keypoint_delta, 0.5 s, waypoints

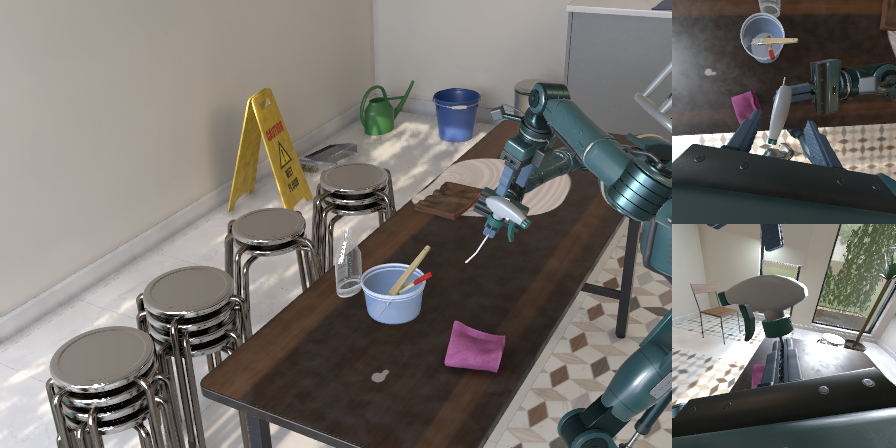R 290 813 1547, -41 6 -91, -86 -37 36, 3. L 326 696 1520, -25 94 22, 72 3 69, 60. Camera 1800, -2 45 89, 100 5 0

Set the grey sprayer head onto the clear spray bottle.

R500500500496498502504501499 L484543501490497495510499521
